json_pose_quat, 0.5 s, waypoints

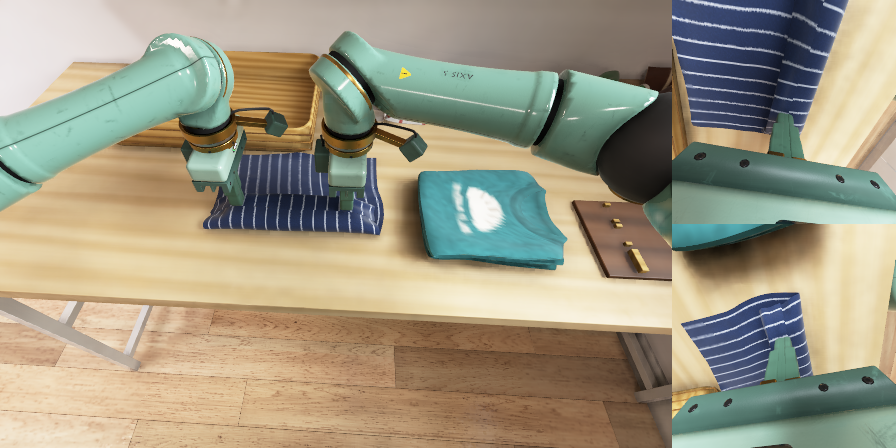R 532 3 827, -1 0 -100, -100 1 1, 0. L 534 185 826, -1 0 -100, -100 0 1, 0. Base. Head 3 54. Camera 195 4 1237, 58 3 -81, 5 -100 0
{"right": {"position": [0.532, 0.003, 0.827], "rotation": [0.004, 0.704, -0.710, -0.001], "gripper": 0.000}, "left": {"position": [0.534, 0.185, 0.826], "rotation": [0.001, 0.708, -0.706, -0.004], "gripper": 0.000}, "base": [0.000, 0.000, 0.000], "head": [0.050, 0.950]}

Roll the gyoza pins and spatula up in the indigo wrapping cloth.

{"right": {"position": [0.544, 0.004, 0.827], "rotation": [0.004, 0.704, -0.710, 0.000]}, "left": {"position": [0.546, 0.186, 0.825]}}
